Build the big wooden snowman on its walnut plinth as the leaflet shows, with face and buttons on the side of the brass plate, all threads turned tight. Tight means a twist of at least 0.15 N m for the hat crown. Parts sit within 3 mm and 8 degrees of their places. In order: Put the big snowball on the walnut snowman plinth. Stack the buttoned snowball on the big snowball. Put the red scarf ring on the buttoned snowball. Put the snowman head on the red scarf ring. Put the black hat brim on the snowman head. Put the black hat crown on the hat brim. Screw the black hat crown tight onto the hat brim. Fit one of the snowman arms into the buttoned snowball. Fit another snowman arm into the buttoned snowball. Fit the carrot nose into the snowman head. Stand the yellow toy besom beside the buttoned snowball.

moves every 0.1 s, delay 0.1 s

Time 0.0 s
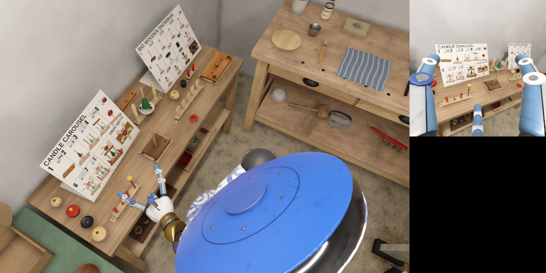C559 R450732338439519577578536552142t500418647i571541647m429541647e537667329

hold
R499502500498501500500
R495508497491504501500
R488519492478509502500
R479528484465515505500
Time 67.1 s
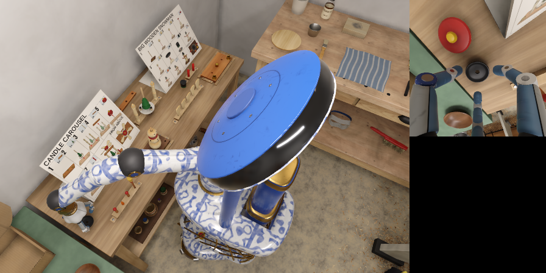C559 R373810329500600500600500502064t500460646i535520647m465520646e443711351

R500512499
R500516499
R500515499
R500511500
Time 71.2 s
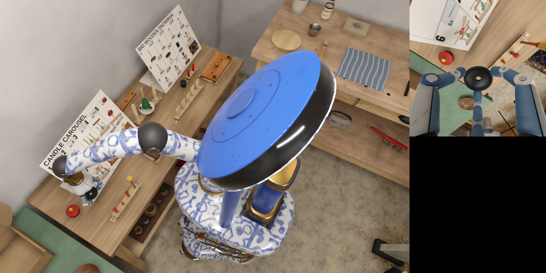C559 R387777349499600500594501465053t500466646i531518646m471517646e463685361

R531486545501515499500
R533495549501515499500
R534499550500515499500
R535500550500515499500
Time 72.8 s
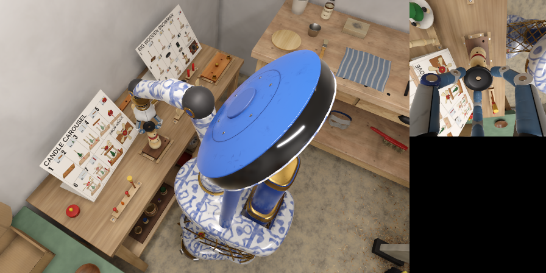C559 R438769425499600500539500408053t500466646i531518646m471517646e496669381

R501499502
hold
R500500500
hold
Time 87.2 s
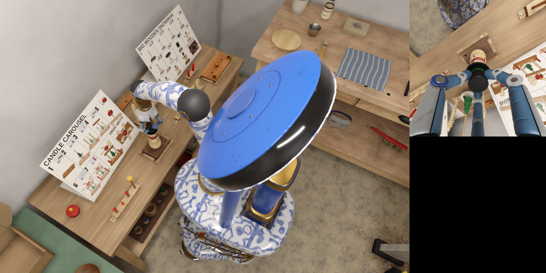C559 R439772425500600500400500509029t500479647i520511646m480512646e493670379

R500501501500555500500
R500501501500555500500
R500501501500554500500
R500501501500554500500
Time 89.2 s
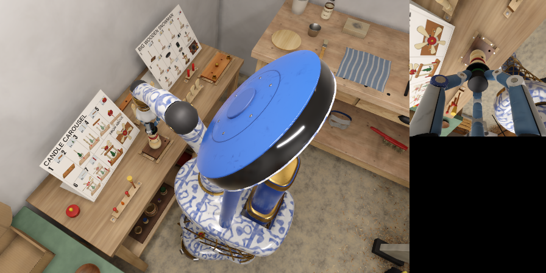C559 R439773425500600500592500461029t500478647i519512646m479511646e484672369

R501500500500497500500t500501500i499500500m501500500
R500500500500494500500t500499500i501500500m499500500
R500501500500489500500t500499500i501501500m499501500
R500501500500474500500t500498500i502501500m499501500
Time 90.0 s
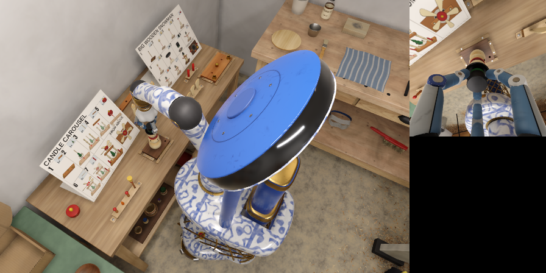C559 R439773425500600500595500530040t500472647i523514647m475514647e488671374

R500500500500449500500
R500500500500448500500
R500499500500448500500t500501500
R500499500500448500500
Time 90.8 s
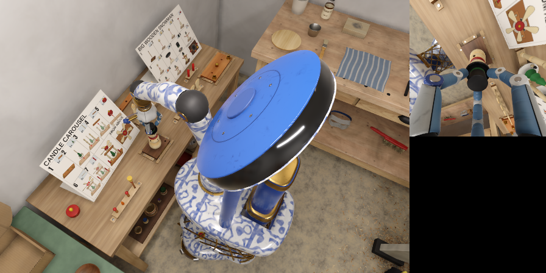C559 R439773425500600501481499598041t500471646i524514647m475514647e492670378

R500500500500448500500
R500499500500448500500
R500499500500448500500
R500500500500449499500
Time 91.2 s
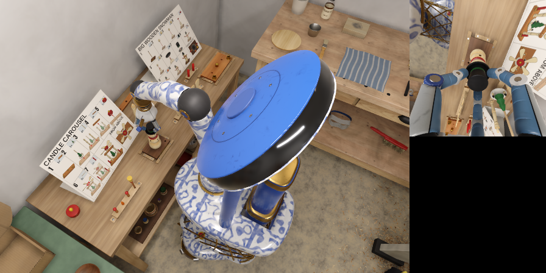C559 R439772425500600501412499548041t500471646i525514647m475514647e494670380

R500500501500449499500
R500500501500448500500
R500499500500448500500
R500499499500448500500
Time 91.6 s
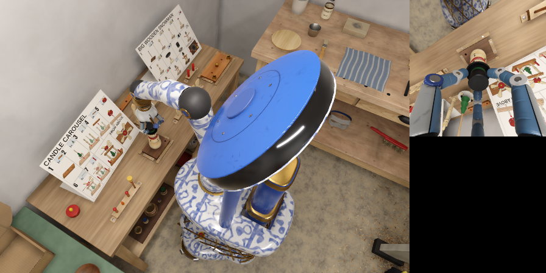C559 R439772426500600500402500482041t500471646i524514647m475514647e494670381

R499500500500448500500
R500500500500448500500
R500500500500452500500e499500499
R500500500500470500500
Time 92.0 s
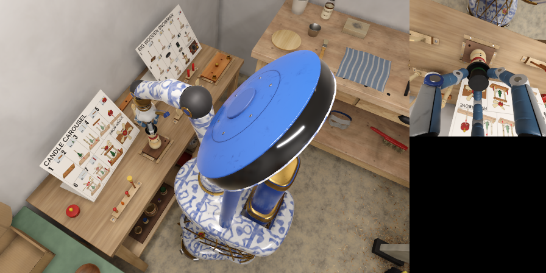C559 R439772425500600500450500413041t500471646i525514647m475514647e494670381

hold
hold
R500499500500500500500
hold
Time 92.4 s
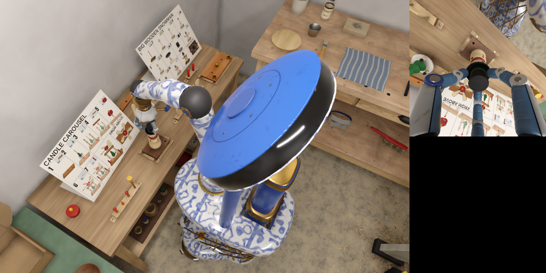C559 R439772425500600500466500406041t500471646i525514647m475514647e494670381

Rt500502500i497499500m502499500
R501500500500501500500t500508500i493496500m507496500
R500500500500503500500t500501500i498499500m502499500
R500500500500505500500t500504498i493496497m507496497
R500500500500511500500t500507496i488493494m511493494
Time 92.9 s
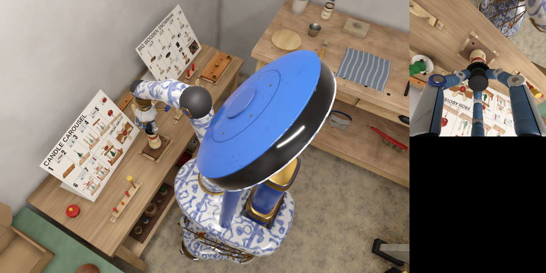C559 R439772425500600500465500406033t500476646i522512647m478513647e494670381

R500500500500527500500t500508497m511493495
R500500500500543500500t500506498i490495496m509494496
R500500501500550500500t500507498i489495495m510494496
R500501501500551500500t500508497i487494494m511493495
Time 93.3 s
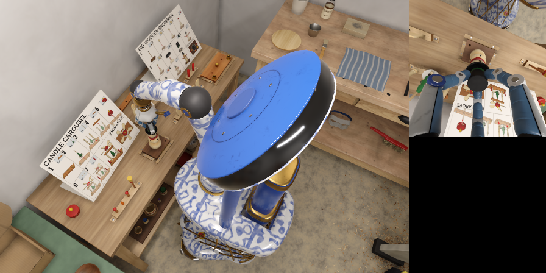C559 R439773425500600500432500427031t500477645i521511646m480512646e494670381

R500501500500552500500t500509496i485493493m513492494
R500501500500552500500t500510496
R500501501500552500500i485493493
R500501501500552500500
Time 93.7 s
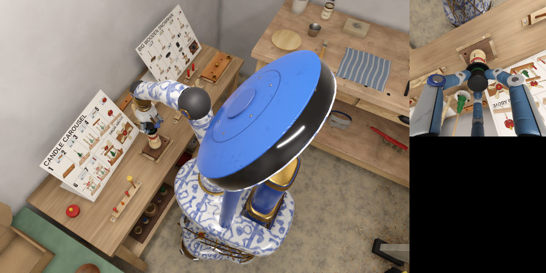C559 R439773425500600500400500505030t500477645i520511646m481512645e493670380

R500501500500552500500
R500501500500552500500
R500501501500552500500
R500501501500551500500
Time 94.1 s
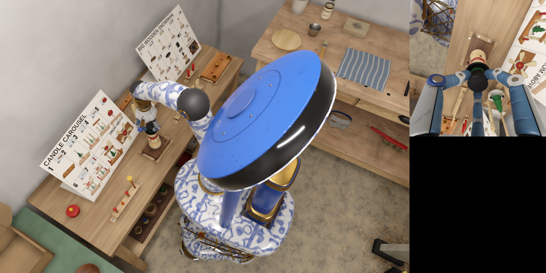C559 R439773425500600500426500567030t500477645i520511646m481511645e493670379

R500501500500551500500
R500501501500552500500
R500501501500552500500
R500501500501552500500
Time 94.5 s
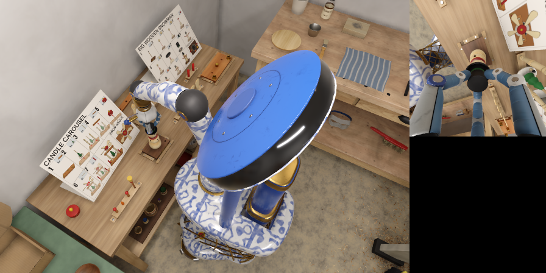C559 R439773425500600500494500600030t500477645i520511645m480511645e491670378

R500501500501552500500
R500501501500552501500i485494493
R500501501500552501500
R500501501500551500500
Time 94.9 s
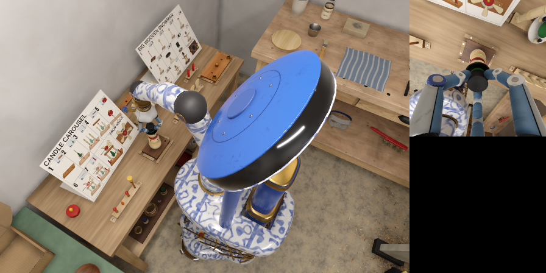C559 R439773425500600500573500568030t500477645i520511645m480511645e490670377

R500501500500551500500
R500501500500552500500
R500501501500552500500
R500501501500548500500
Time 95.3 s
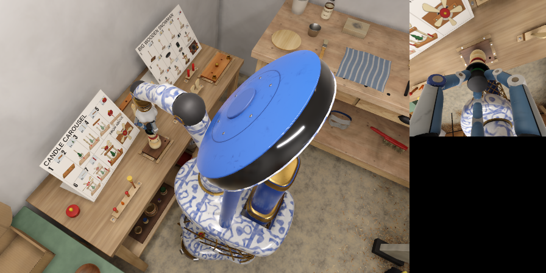C559 R439773425500600500600500498030t500477645i520511645m480511645e489671375

R500501501500530500500
R500501500500511500500
hold
Ri486494494m514492493
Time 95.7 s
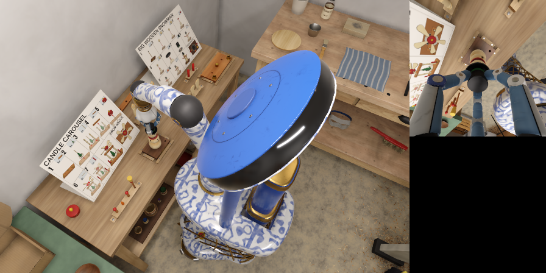C559 R439773425500600500592500462030t500477645i520511645m480511645e488671374

Rt500507497i489495495m511494495
Rt500502499i496498499m504498499
R500501501500497500500t500499500i501500500m499500500
R500501501500494500500t500499500i501501500m499501500
R500501500500488500500t500498500i502501500m499501500
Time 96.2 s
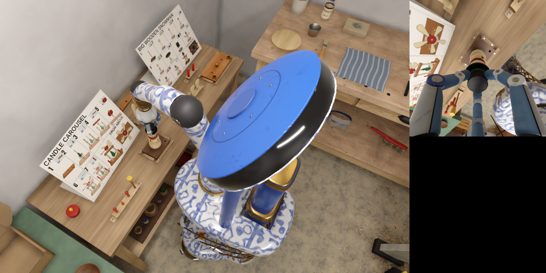C559 R439773425500600500594500465033t500476645i521512646m478512646e488671374

R500500500500472500500
R500500500500455500500
R500500500501447500500
R500499500501446500500
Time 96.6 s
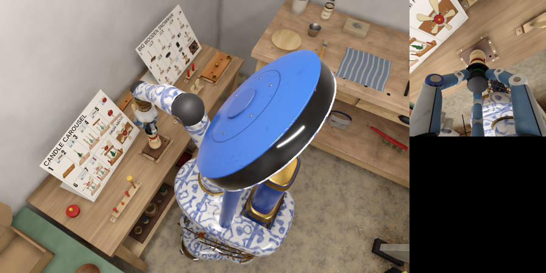C559 R439774425500600500599500513035t500474645i522513646m477513646e489671375

R501499500500446500500
R500500500500446500500
R500500500500446500500t500499500i501501500m499501500
R500499500500446500500
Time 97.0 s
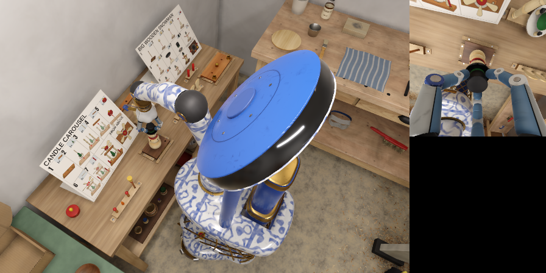C559 R439774425500600501559500581036t500474645i522513646m477513646e491670378

R500499500500446500500t500499500i502501500m498501500
R500500500500446499500t500498501
R500500500500446499500
R500499500500446500500i501501501
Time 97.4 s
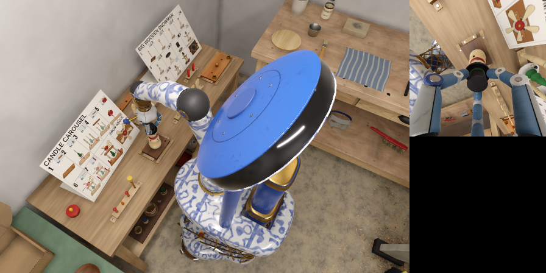C559 R439773425500600501472500596040t500472646i524514646m476514646e493670380

R500499500500446500500m499501501
R500500500500446500500
R500500500500446500500
R500499500500446500500
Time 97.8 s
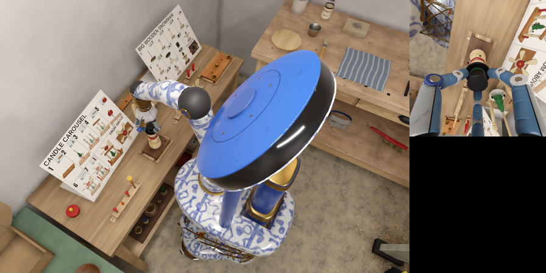C559 R439773425500600501411499545042t500472646i525515647m475515647e494670381

R500499500500446499500
R500500501500446499500
R500500501500446500500
R500499500500446500500
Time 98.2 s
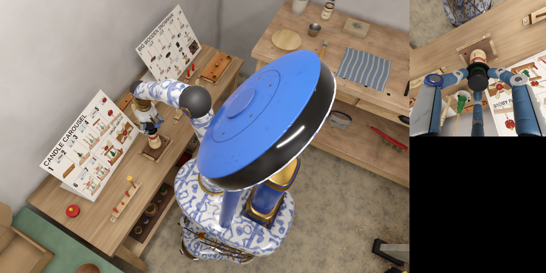C559 R439773425500600500403500476042t500472646i525515647m475515647e494670382

R500499499500446500500
R500500500500446500500
R501500500500446500500
R500500500500449500500
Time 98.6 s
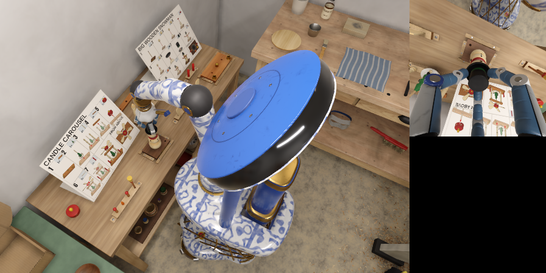C559 R439773425500600500451500413042t500472646i525515647m475515647e495670382

R500500500500468500500
hold
hold
R500499500500500500500
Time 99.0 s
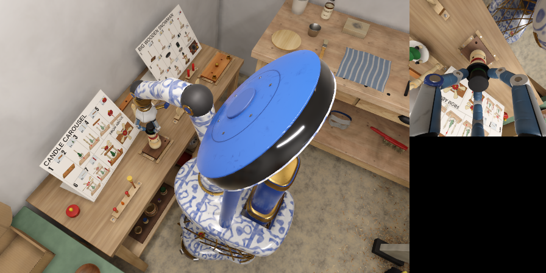C559 R439773425500600500487500401042t500472646i525515647m475515647e495670383

hold
R500500500t500502501i498498500m503498500
R500500500500501500500t500507501i493495500m508495500
R500500500500503500500t500503500i498498499m503498499
R500500500500505500500t500505498i493496497m507496497
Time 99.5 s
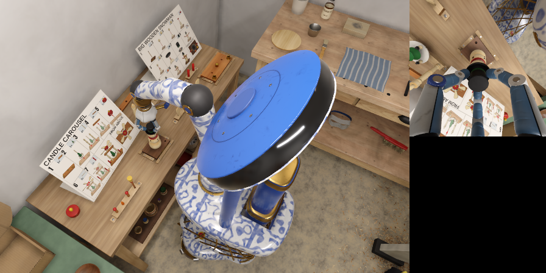C559 R439773425500600500486500401033t500476647i522512647m478512647e495670383

R500500500500511500500t500508496i488494494m512493494
R500500500500528500500t500512495i483491492m517490492
R500500500500544500500
R500500500500552500500
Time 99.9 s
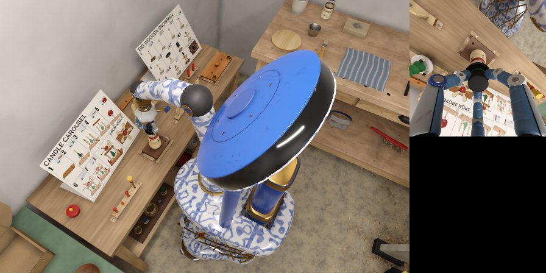C559 R439773425500600500448500414030t500478646i521511646m481511646e495670383

R500501500500554500500m515491493
R500501501500554500500
R500502500500554500500
R500502500500554500500
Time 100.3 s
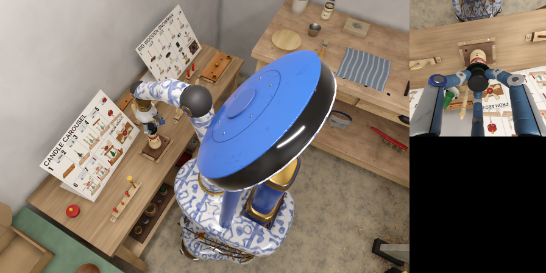C559 R439773425500600500405500468029t500478646i521510645m481511646e495670382

R500501500500554500500
R500501501500554500500
R500501501500554500500
R500501501500554501500
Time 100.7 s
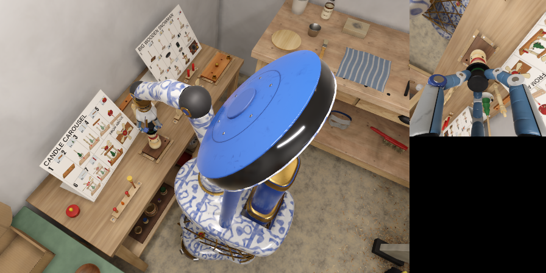C559 R439774425500600500417500556029t500477646i521510645m481511646e494670382

R500501500500553501500i483494493m514491493
R500501500500554500500
R500501501500554500500
R500501501500554500500
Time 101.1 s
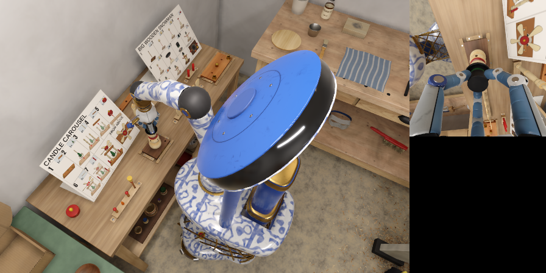C559 R439774425500600500483500599029t500477646i520510645m481511646e493670381

R500501501500554500500
R500501501500554500500
R500501501500554500500
R500501501500553500500
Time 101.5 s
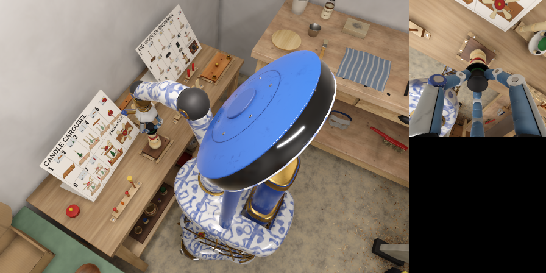C559 R439774425500600500551500586029t500477646i520510645m480511646e493670380

R500501500501553500500
R500501500501554500500
R500501501500554500500
R500501501500554500500
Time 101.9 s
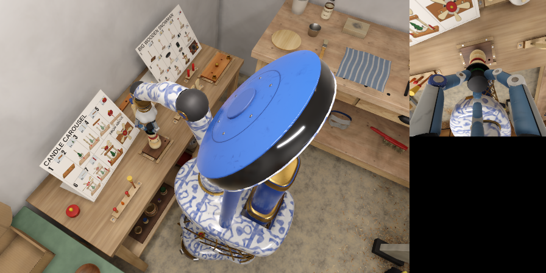C559 R439774425500600500597500523029t500477646i520511645m480511646e492670379

R500501500500550500500
R500501500500532500500
hold
hold
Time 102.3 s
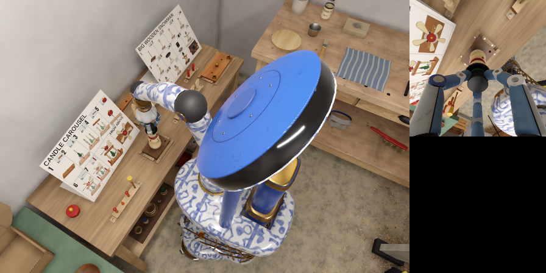C559 R439774425500600500594500465029t500477646i520511645m480511646e491670378

hold
Rt500506498i492496497m508496497
R500501501500497500500t500501500i499500500m501500500
R500501501500494500500t500499500i501500500m499500500
R500501500500488500500t500498500i501501500m499501500
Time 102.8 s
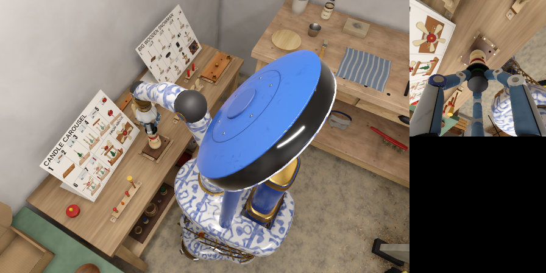C559 R439774425500600500595500468032t500476646i520512646m478512646e491670378

R500500500500472500500t500498500i502501500m499501500
R501500500500456500500t500497500i502501500m499501500
R500500500500449500500
R500499500500448500500m499501500
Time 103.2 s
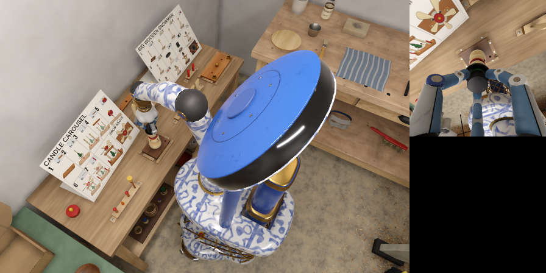C559 R439774425500600500597500524037t500473646i523513646m477512646e492670379

R500499500500448500500t500499500i502501500m499501500
R500500500500448500500t500499500m499502500
R500500500500448500500t500499500m499501500
R500499500500447500500t500499500m499501500
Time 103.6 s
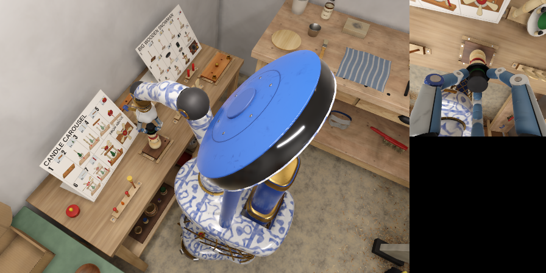C559 R439774425500600500551500586040t500472646i524514646m476514647e493670380

R501499501500447500500
R500500500500448500500i501501501
R500500500500448500500
R500500500500448500500
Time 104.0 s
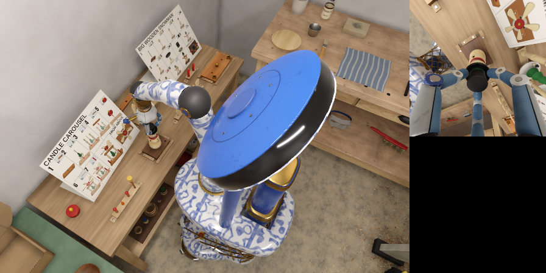C559 R439774425500600501485499599042t500471646i525514646m475514647e494670381

R500499500500448500500
R500499500500447500500
R500500500500447499500
R500500500500448499500
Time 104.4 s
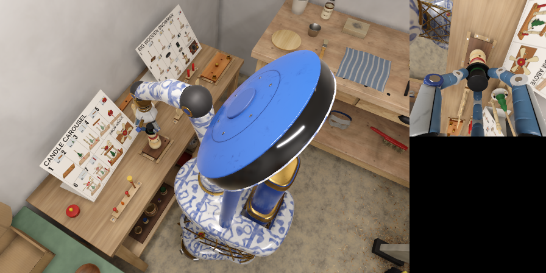C559 R439774425500600501414500550042t500471646i526515647m475514647e495670382

R500500500500448500500
R500499500500448500500
R500499501500448500500
R500500500500448500500
